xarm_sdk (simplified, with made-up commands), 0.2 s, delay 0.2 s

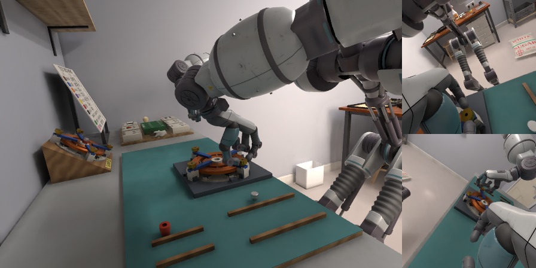R 641 -316 123, 0 1 -100, -1 100 1, 17, tips 24 32 133, 25 84 135, 9 54 92. L 638 94 67, 0 2 -100, 97 25 1, 14, tips 25 -34 133, 26 -81 136, 9 -55 79. Base. Camera 923 626 313, -30 -92 -25, -94 33 -9
right.set_servo_cartesian([641.0, -316.0, 123.0, 179.7, -0.3, -179.7])
right.set_gripper_position(120)
right.move_thumb(24.4, 31.7, 133.0)
right.move_index(25.5, 84.1, 134.8)
right.move_middle(8.9, 53.8, 92.3)
left.set_servo_cartesian([637.7, 93.8, 66.6, 179.7, -0.8, 104.3])
left.set_gripper_position(100)
left.move_thumb(25.1, -33.8, 133.0)
left.move_index(25.7, -81.1, 135.5)
left.move_middle(8.6, -55.4, 78.6)
base.move(0.0, 0.0, 0.0)

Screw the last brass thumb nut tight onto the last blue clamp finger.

right.set_servo_cartesian([640.4, -316.0, 123.9, 179.7, -0.2, -179.7])
right.move_thumb(23.6, 32.2, 133.1)
right.move_index(25.1, 84.1, 134.7)
right.move_middle(8.9, 53.8, 92.4)
left.set_servo_cartesian([638.4, 94.7, 67.5, 179.8, -0.1, 159.6])
left.set_gripper_position(97)
left.move_thumb(24.6, -34.8, 133.0)
left.move_index(25.8, -82.2, 135.3)
left.move_middle(8.7, -55.7, 87.2)
base.move(-0.1, 0.0, 0.0)
